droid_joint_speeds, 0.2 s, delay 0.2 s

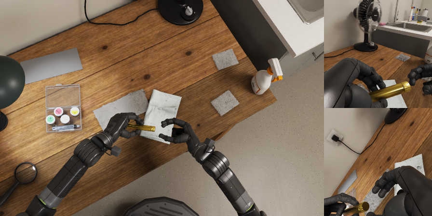R joints 30 9 -48 112 -150 52 -82, 415 164 175, -12 97 -21, 94 5 -32, 33, tips 15 22 124, 24 71 125, 7 71 125, -10 41 66, -21 39 60. L joints -17 52 16 132 62 -41 43, 403 254 165, 28 -67 -69, -96 -16 -24, 12, tips 15 -32 124, 24 -61 125, 6 -58 125, -10 -43 56, -22 -42 50. Torso joints 263. Camera 78 187 1426, 32 0 -95, 27 -96 8

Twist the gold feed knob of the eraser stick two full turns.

[-0.04, -0.12, -0.02, -0.03, -0.14, 0.03, 0.07, 0.65, -0.002, 0.007, 0.000, 0.000, 0.005, 0.000, 0.000, 0.000, 0.000, 0.000, 0.000, 0.000, 0.000, 0.000, 0.000, 0.00, 0.00, 0.00, 0.00, 0.00, 0.00, 0.00, 1.00, 0.000, 0.000, 0.000, 0.000, 0.000, 0.000, 0.000, 0.000, 0.000, 0.000, 0.000, 0.000, 0.000, 0.000, 0.000, 0.000]
